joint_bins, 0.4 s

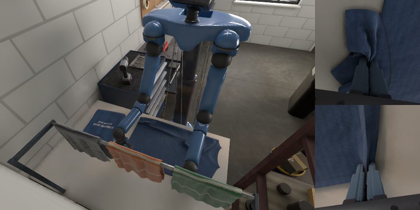R joints 6 25 66 0 -91 84, 584 -272 835, 0 0 -100, 100 0 0, 8. L joints -2 36 47 0 -83 92, 636 202 834, 1 0 -100, -100 0 -1, 6. Torso joints 736. Base. Camera 983 165 1902, -63 -26 -74, -36 93 -2

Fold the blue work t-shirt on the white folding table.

128 128 128 128 128 128 22 128 128 128 128 128 128 21 128 128 128 128
